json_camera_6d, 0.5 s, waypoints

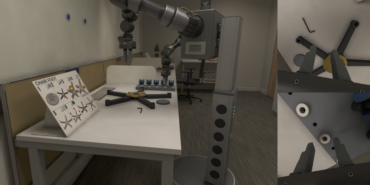R 253 -90 1884, -1 97 22, 53 -19 83, 38. L -71 -209 1282, 0 97 23, -75 -15 64, 30. Base. Camera 429, 0 -97 -24
{"right": {"position": [0.253, -0.090, 1.884], "rotation": [-0.850, -0.123, 0.513, 0.527, -0.187, 0.829], "gripper": 0.038}, "left": {"position": [-0.071, -0.209, 1.282], "rotation": [-0.658, 0.173, -0.733, -0.753, -0.153, 0.640], "gripper": 0.030}, "base": [0.000, 0.000, 0.000]}

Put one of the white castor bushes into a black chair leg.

{"right": {"position": [0.255, -0.060, 1.892], "rotation": [-0.848, -0.130, 0.513, 0.529, -0.205, 0.823], "gripper": 0.038}, "left": {"position": [-0.071, -0.210, 1.281], "rotation": [-0.658, 0.173, -0.733, -0.753, -0.154, 0.639], "gripper": 0.030}, "base": [0.000, 0.000, 0.000]}
